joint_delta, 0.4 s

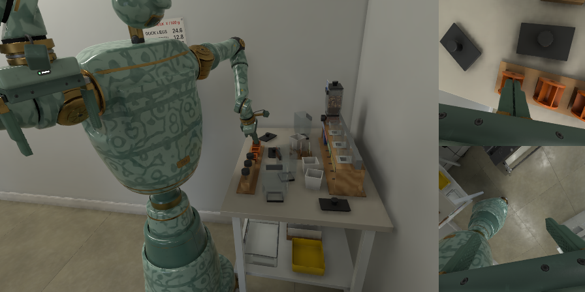R joints -35 99 84 132 -119 156 172, 250 -341 456, 0 0 -100, 0 -100 0, 110. L joints 62 102 -124 135 36 -67 107, 143 481 54, 10 32 -94, 38 -89 -26, 1. Torso joints 387. Base. Camera 730 -490 610, -58 68 -45, 79 61 -10

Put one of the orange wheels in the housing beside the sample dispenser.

R499501500500501499501500 L493602639548657493347499 B500500500
